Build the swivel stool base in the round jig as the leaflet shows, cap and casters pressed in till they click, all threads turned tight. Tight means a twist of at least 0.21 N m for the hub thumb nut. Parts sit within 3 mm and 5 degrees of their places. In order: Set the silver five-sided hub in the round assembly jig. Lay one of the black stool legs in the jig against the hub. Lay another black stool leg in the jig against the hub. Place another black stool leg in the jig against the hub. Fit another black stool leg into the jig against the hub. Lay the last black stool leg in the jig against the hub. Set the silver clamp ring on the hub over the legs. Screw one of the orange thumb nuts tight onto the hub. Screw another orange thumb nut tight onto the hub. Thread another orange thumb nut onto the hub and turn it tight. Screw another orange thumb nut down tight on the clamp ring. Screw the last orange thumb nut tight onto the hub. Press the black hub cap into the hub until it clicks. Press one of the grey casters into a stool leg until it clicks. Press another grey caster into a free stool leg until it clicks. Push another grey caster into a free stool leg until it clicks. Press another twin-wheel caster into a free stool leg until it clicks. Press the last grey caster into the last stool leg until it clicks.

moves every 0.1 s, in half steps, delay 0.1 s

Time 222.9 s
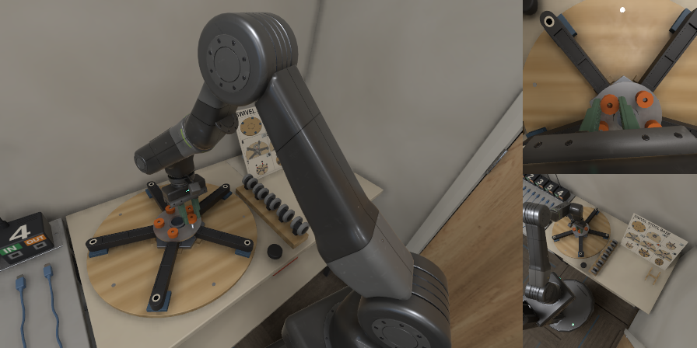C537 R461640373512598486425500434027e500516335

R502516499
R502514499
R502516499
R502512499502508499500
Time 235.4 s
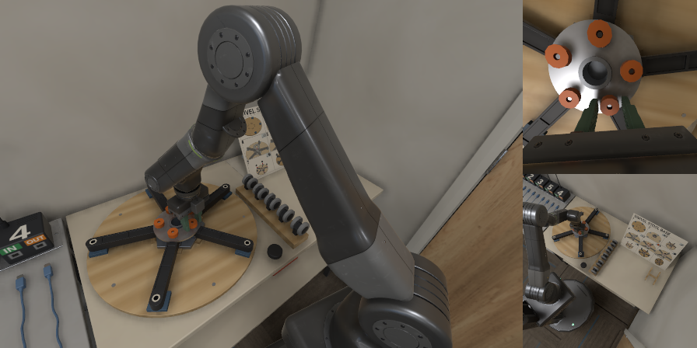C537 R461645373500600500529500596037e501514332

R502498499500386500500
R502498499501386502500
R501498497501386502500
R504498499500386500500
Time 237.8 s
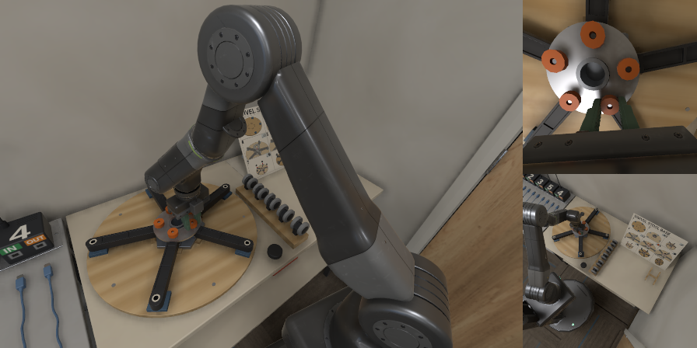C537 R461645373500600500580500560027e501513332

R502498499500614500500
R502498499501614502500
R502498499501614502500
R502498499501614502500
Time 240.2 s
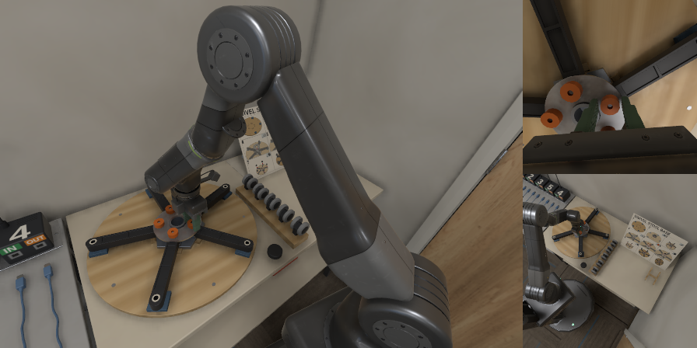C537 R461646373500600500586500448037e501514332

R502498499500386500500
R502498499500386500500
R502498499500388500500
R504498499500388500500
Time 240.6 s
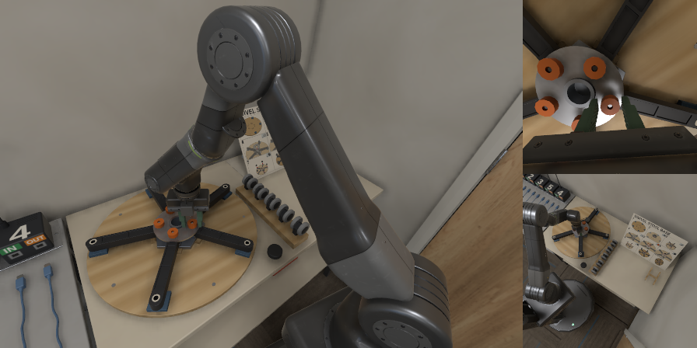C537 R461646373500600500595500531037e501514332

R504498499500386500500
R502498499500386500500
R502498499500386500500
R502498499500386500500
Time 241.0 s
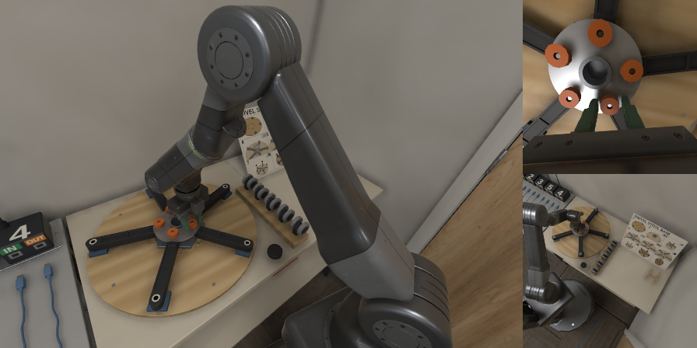C537 R461646373500600500539500592037e501514332

R502498499500386500500
R502498499500386500500
R502498499500386500500
R502498499501388502500
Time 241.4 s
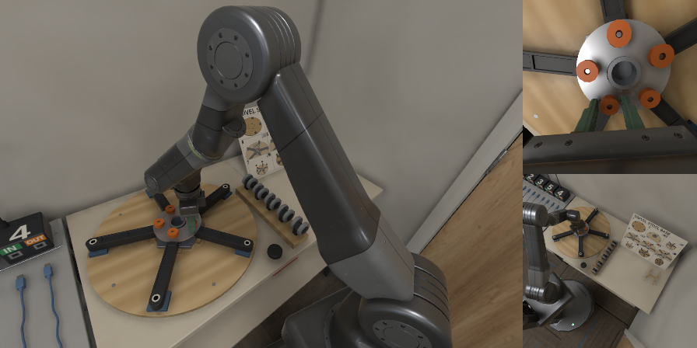C537 R461646373500600500456500590037e501514332

R502498499501388502500
R504498499500396500478
R502498499500438500500
R502500499500480500500
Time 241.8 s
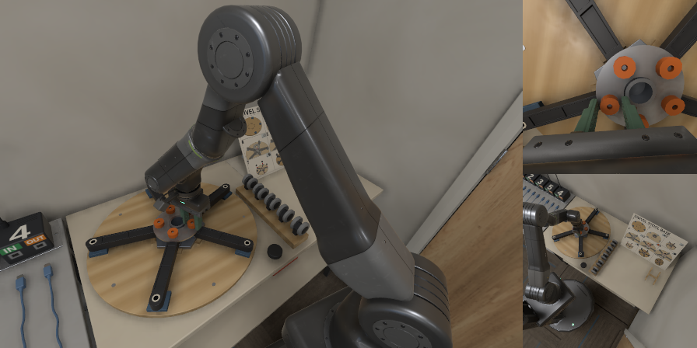C537 R461645373500600500405500531037e501514332

hold
hold
hold
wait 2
R502498499500544500500
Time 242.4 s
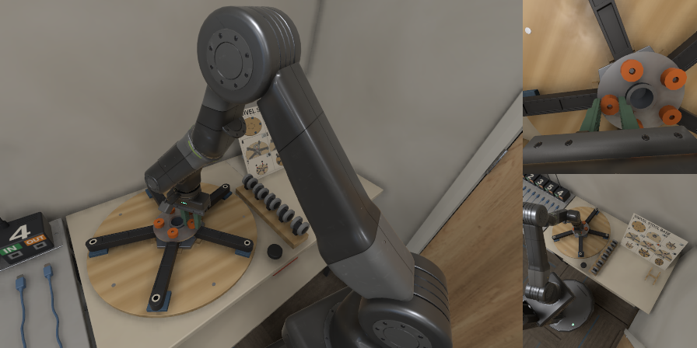C537 R461646373500600500405500530027e501514332

R502498499500590500500
R502498499500606500500
R502498499500608500500
R502498499500608500500
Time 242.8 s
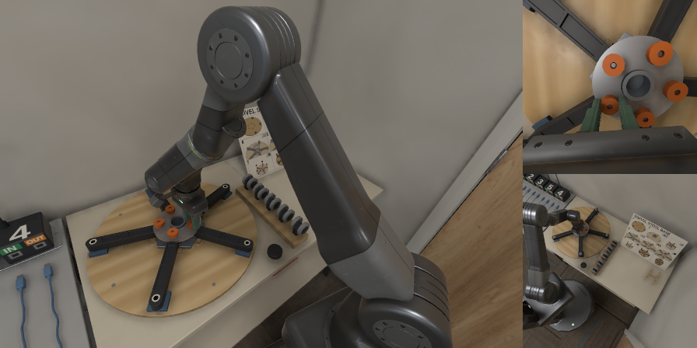C537 R461646373500600500441500581027e501514332

R502498499500608500500
R502498499500608500500
R502498499500608500500
R502498499500608500500
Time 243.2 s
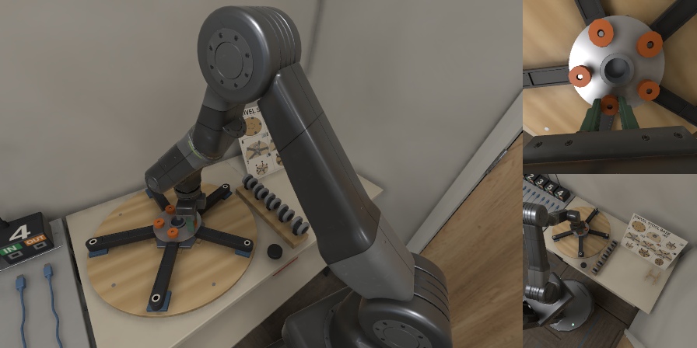C537 R461646373500600500528500596027e501514332

R502498499500608500500
R502498499500608500500
R502498499500608500500
R502498499500608500500
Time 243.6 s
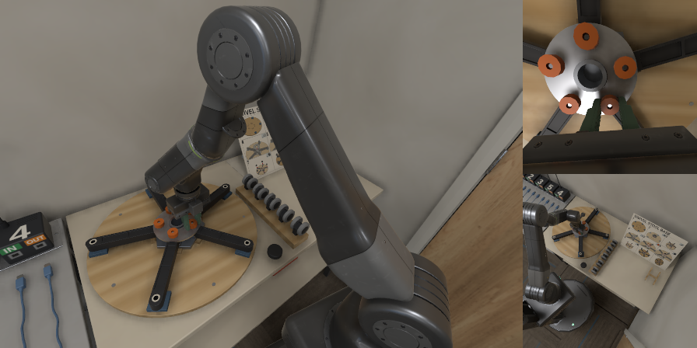C537 R461646373500600500584500554027e501514332

R502498499500602500500
R502498499500578500500
R502498499500554500500
R502498499500542500500
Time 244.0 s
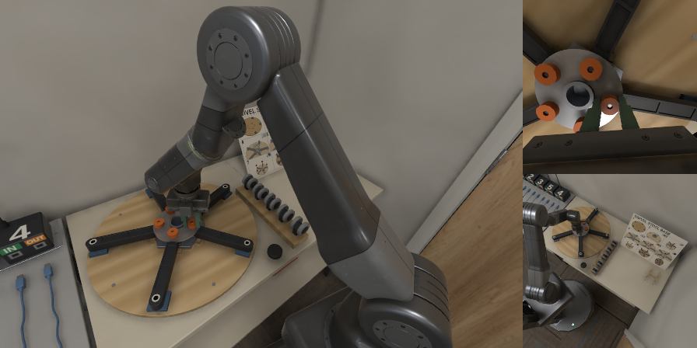C537 R461646373500600500599500487027e500514332

R502498499500540500500
R502498499500540500500
R502498499500540500500
R502498499500542500500
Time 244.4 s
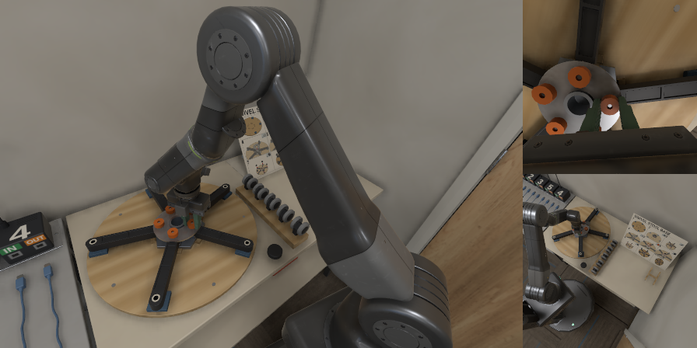C537 R461646373500600500593500463027e500514332

R502498499500540500500
R502498499500532500500
R502498499500522500500
R502498499500518500500
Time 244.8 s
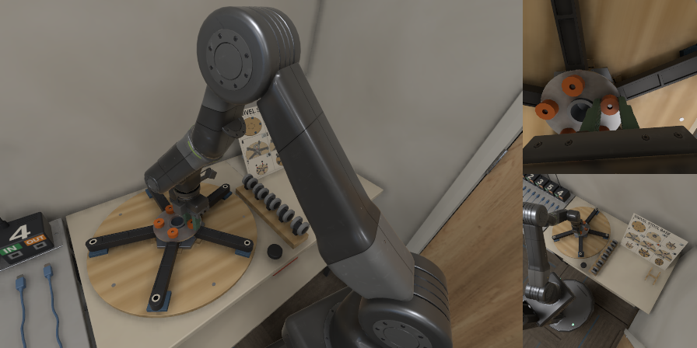C537 R461646373500600500581500441027e500514332

R502498499500500500500
hold
R502498499500494500500
hold
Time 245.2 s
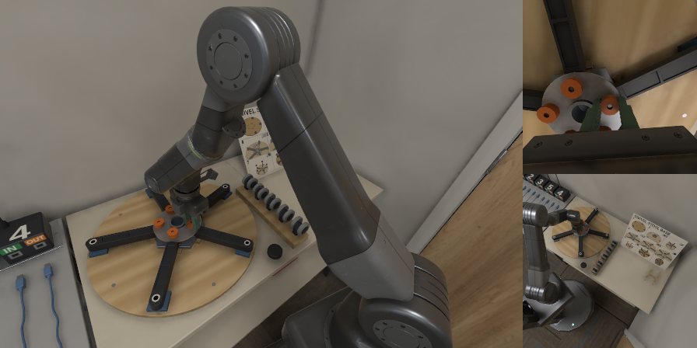C537 R461646373500600500580500440027e500514332

hold
R502498499500496500510
hold
hold
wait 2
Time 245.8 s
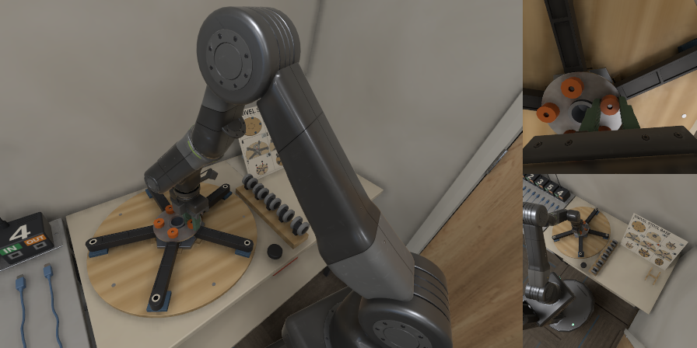C537 R461646373500600500581500441037e500514332

hold
hold
R504486499
R504470499
R514462497
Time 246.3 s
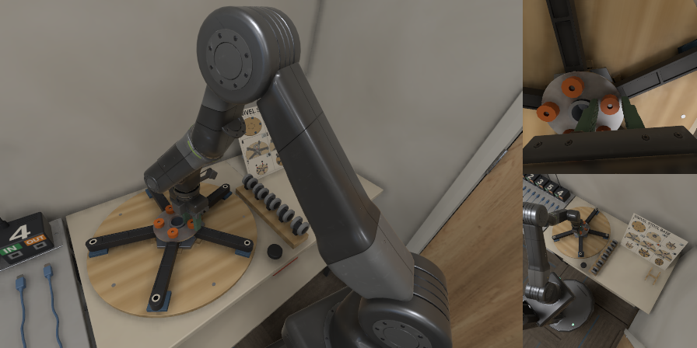C537 R461644373501600500581499441037e502512331

R530464494502504499500
R561472488505508496500
R591478482507510496525
R613486479507510496500
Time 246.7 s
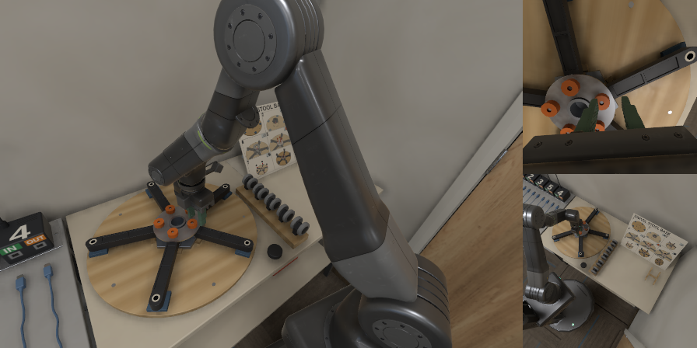C537 R474637371502600503578500437037e510505328

R625494477507512496500
R629502476506512494500
R629506476506512494500
R627514477508512493500
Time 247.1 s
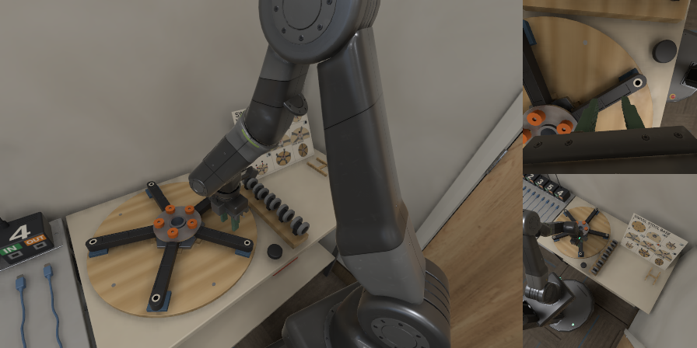C537 R498637367506600507573500432037e521497325

R625522477508512491500
R608534481506512492500
R583542485504510494500
R549544490503506497500
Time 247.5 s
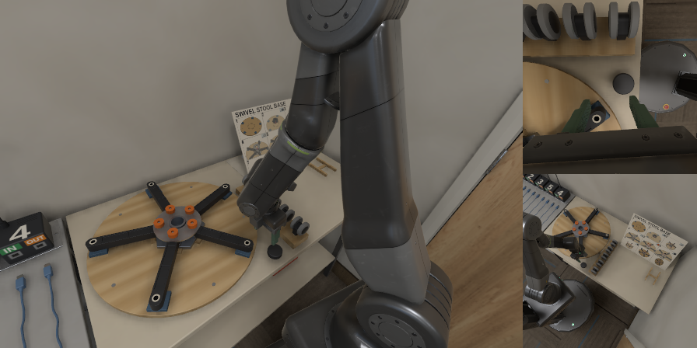C537 R522643362512599511567500425062e524498331

R522538495
R506524498
hold
hold
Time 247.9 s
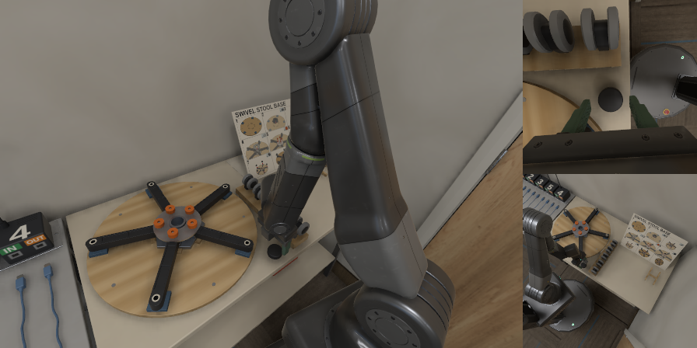C537 R527650361513598511565500424062e521503338

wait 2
R500500500
hold
R499500498
hold
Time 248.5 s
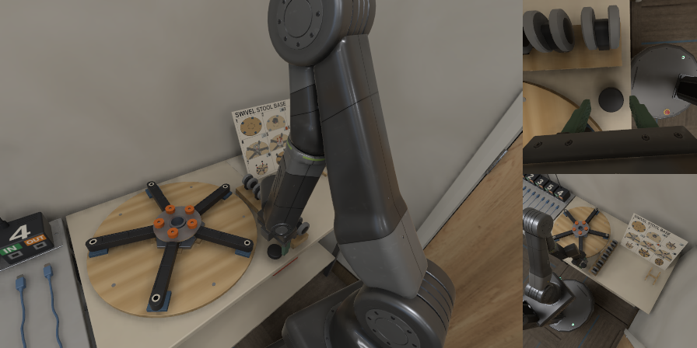C537 R527650361513598512565500424062e521503338

hold
hold
R502516499501502497500
R499532498
R499536496500502500500
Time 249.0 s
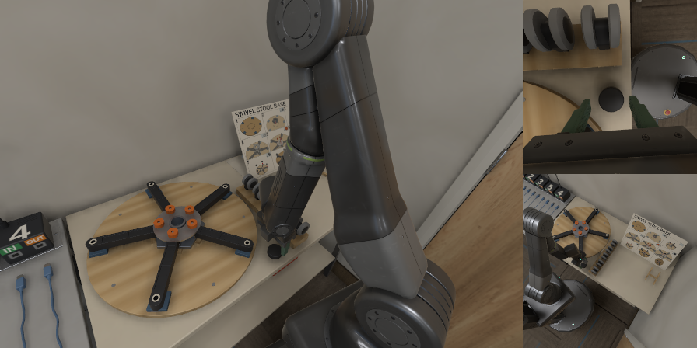C537 R526653361515598512565500424062e519506342

R501528497498502501468
R501516497
hold
hold
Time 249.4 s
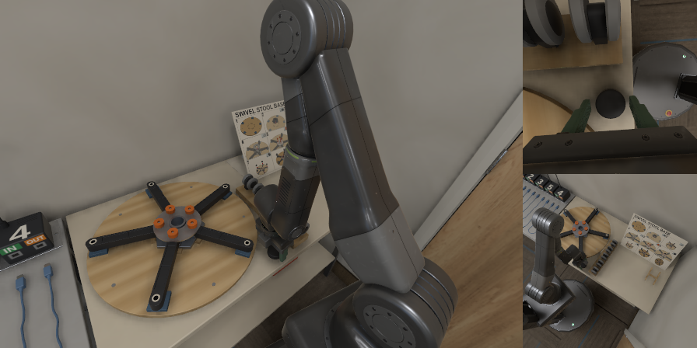C537 R526657361515598511564499423062e519510348

hold
hold
R500498500
R502484499
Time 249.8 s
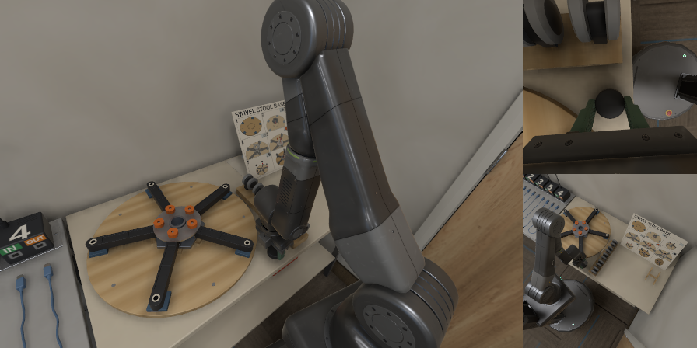C537 R526657361514598511564499423045e519510348

R502468499503498501500
R500460500
R498456501
R491454499
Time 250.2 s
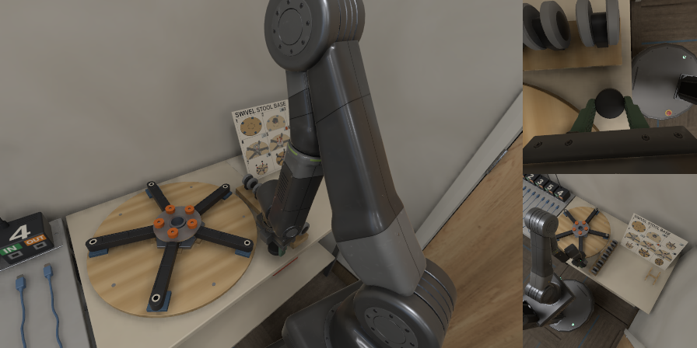C537 R526649361513598512565501424045e521503337

R470452504499502498500
R444452510
R415458516
R395466520500502500500
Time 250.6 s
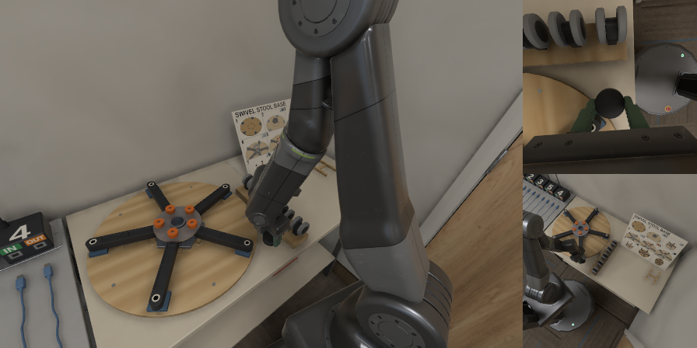C537 R517640363514598512564500423045e523497326

R386474523
R384480524
R384484524
R384488524501502502500
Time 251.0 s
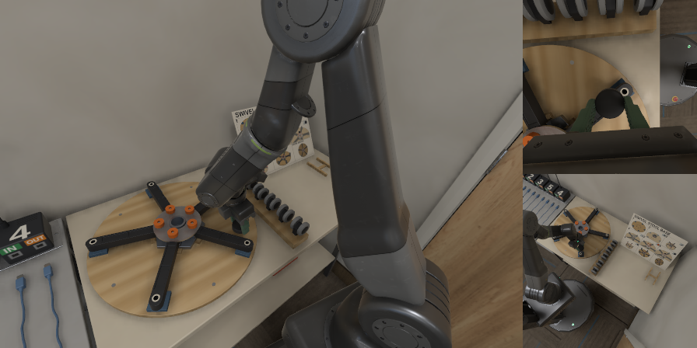C537 R489635368515598512563500423045e514501324

R384492526
R384496526
R388500525500502500500
R398502521
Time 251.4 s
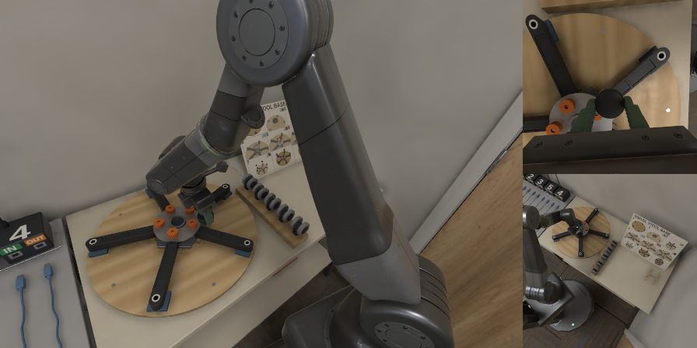C537 R466634373515598512562500422045e502509326

R419506516
R442508511
R470512506
R491516503
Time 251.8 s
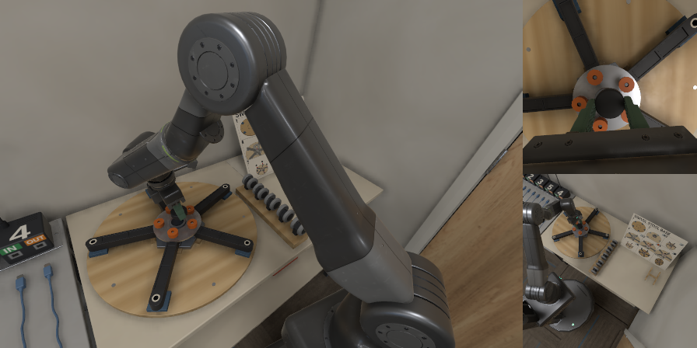C537 R449636377515598511562500421045e495517327

R501512502
hold
R502498499
hold
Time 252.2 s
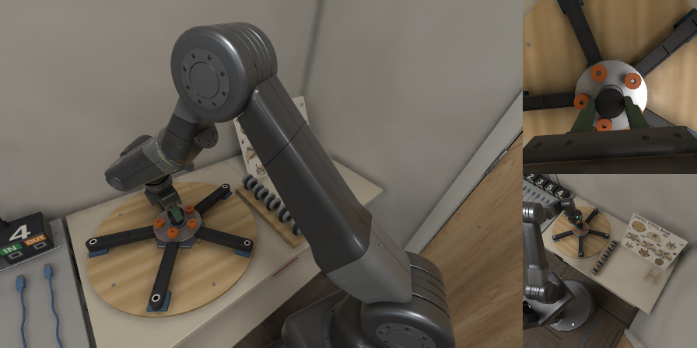C537 R449638377515598511562500421045e494518328

hold
hold
R504498499
hold
R504496499
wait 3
R502510499
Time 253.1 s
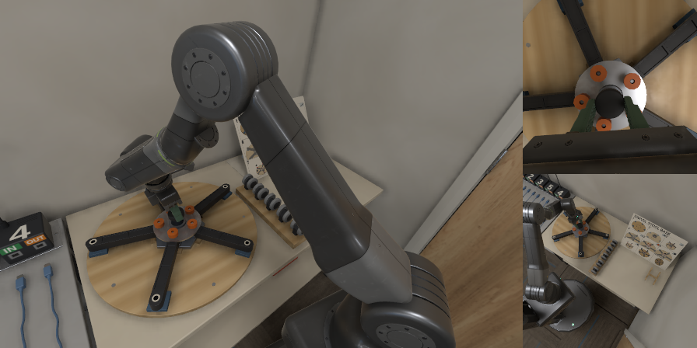C537 R449638377515598511562500421045e494518328

R502524499
R502530499
R504528499499500503500
R504526499
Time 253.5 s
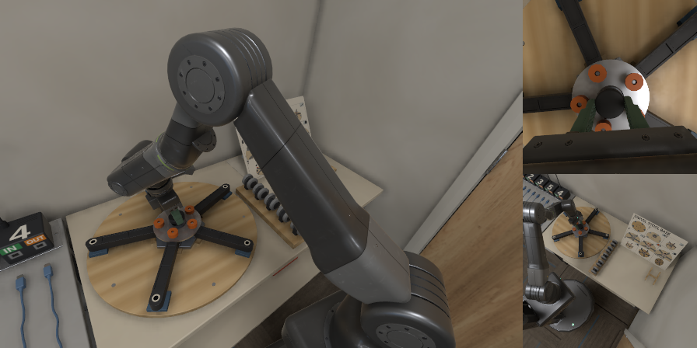C537 R449643377515598511562500421045e492521329

R504526501
R504530501
R507540502
hold
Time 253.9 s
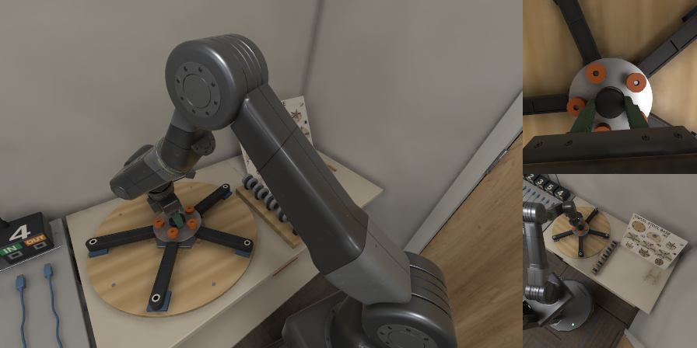C537 R449645377514598511562500421045e491522330

hold
R504530501
R504518501
R504506501
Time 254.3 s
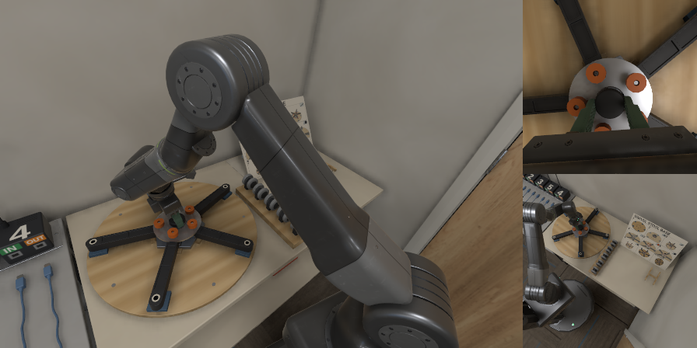C537 R449645377514598511562500422045e491522329

R504496501
R504494499
hold
hold
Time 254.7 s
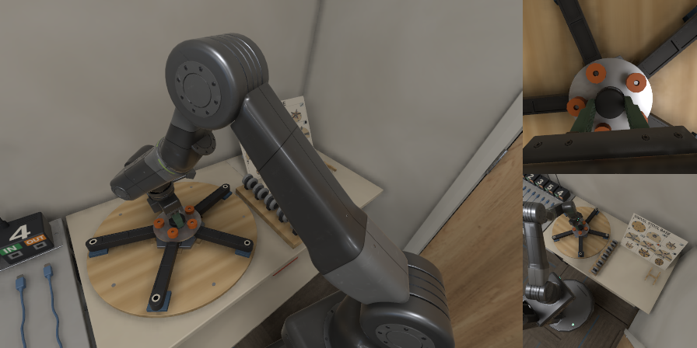C537 R449645377514598511562500422045e491521329

R504498499
R504498499500500500500
hold
hold
R502498499
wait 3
R502498499500500500510
R502498499500500500505
hold
hold
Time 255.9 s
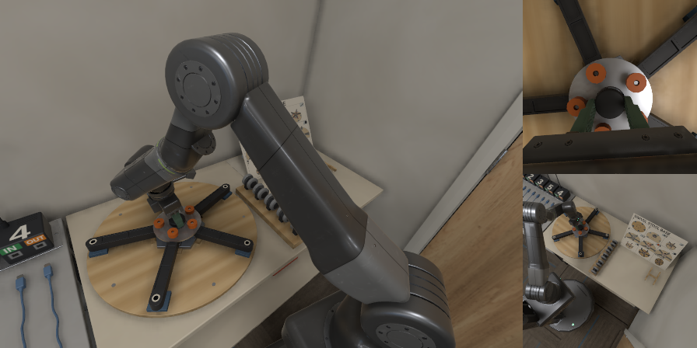C537 R449645377514598511562500422055e491521329

R502494499
R502478499
R505462503
R514454510
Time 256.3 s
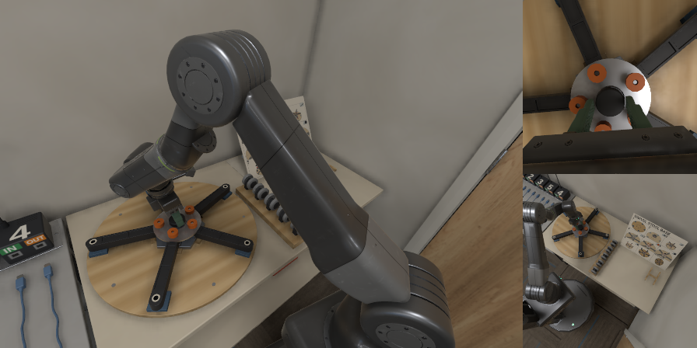C537 R449641377514598511562500422050e493519329

R529454524501500497506
R551460546
R571466567501500497500
R584474582503500497500
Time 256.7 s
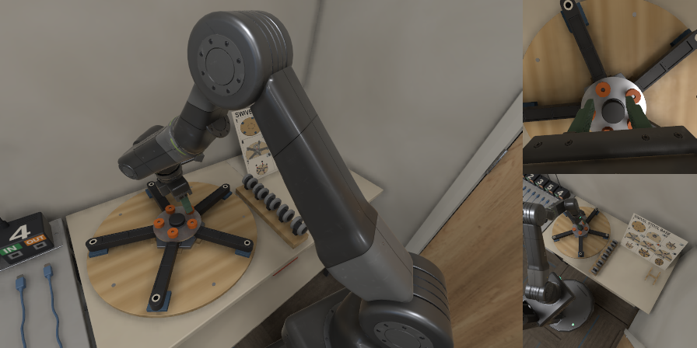C537 R459632387515598512562500422050e501514332

R588480587503500497500
R590486586503500497500
R590492586503500497500
R590496588503500497500
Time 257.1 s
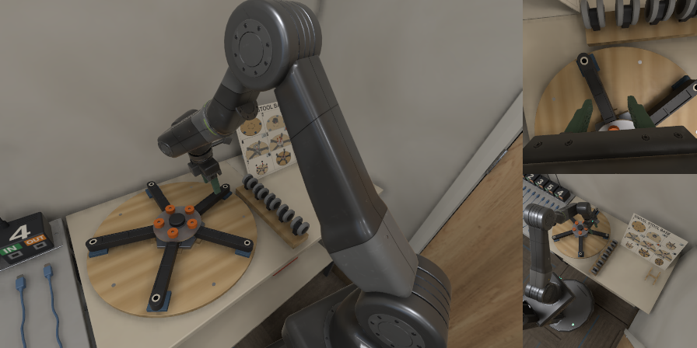C537 R478629406517598514562500422056e510512342

R590500588503500497500
R589506584503500497500
R583510580503500497500
R568514566503500497500
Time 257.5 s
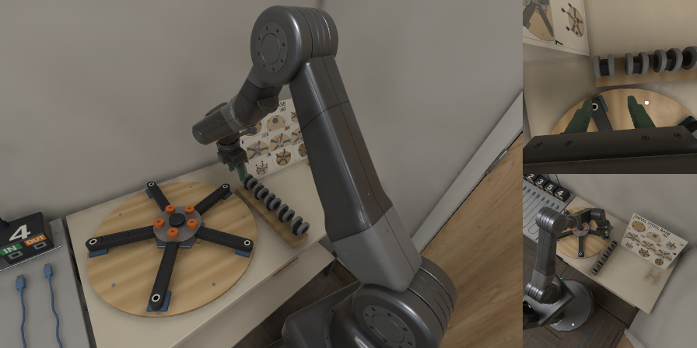C537 R499631427519597515562500421056e518514353

R549520547
R527524525
R511522509
R502512499
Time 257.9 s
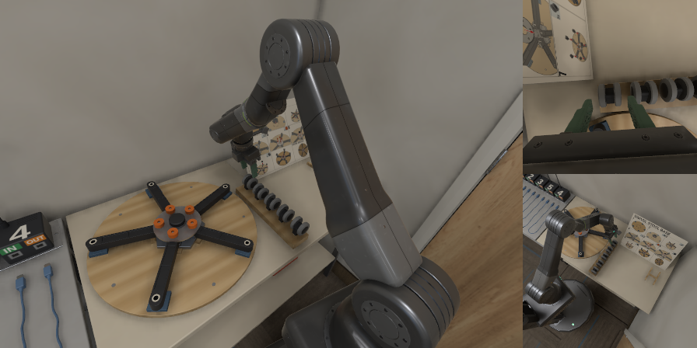C537 R504636432520597516562500422056e519518359

hold
hold
hold
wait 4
R499514498
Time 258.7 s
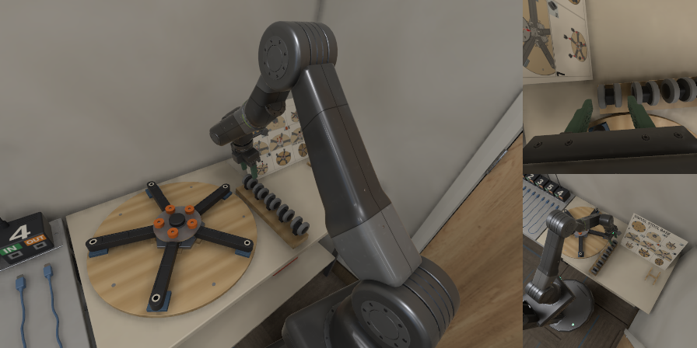C537 R504636431520597516562500422056e519518359

R497530499
R499544498
R501548497
R501544497
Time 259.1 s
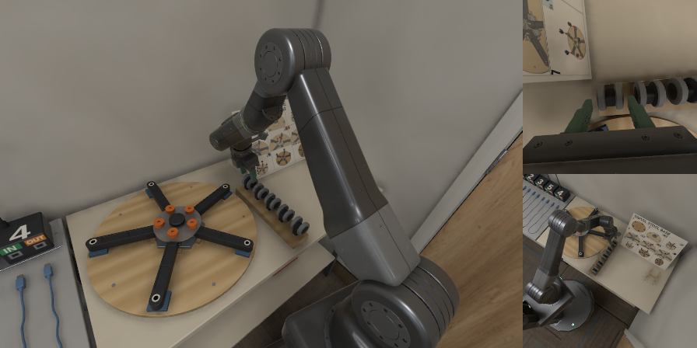C537 R503644431520597516562500422056e516523362

R501532497500500500469
R501516497
hold
hold
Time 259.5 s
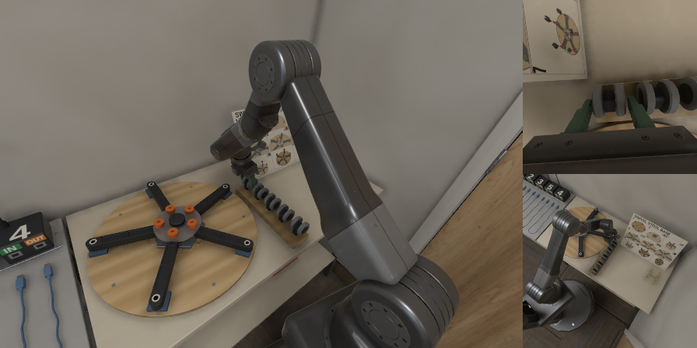C537 R503650431520597516562500422056e515526364

hold
hold
R502496499
R502482499
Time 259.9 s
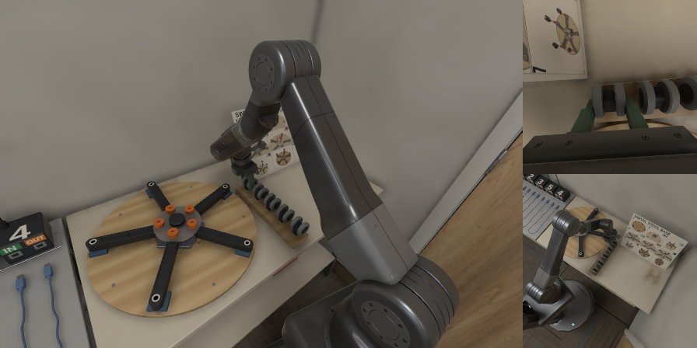C537 R503649431520597516562500422044e515525364

R499464498502498499500
R494450494502488499500
R481444487500476500500
R455446473500458500500
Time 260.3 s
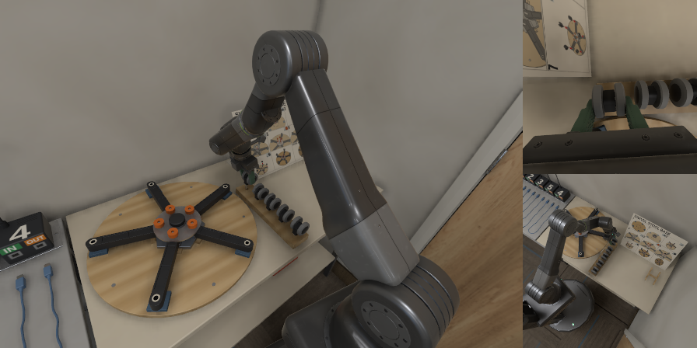C537 R501640430519596518569500428044e517519359

R430454456499442498500
R411464441501432497500
R398470435502428499500
R394476430501424502500
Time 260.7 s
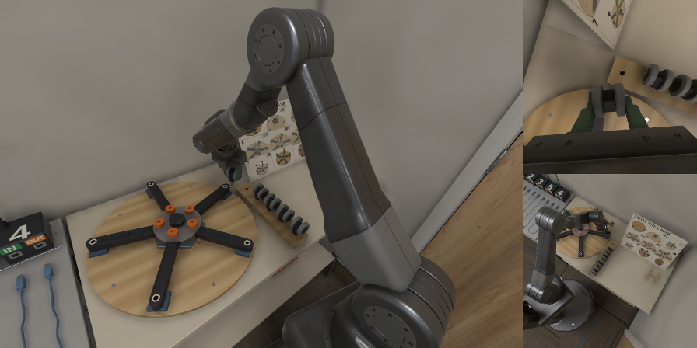C537 R480631417507596527597500476044e513512347

R394480428501422502500
R394484428500424500500
R392488429500424500500
R391490427501424502500
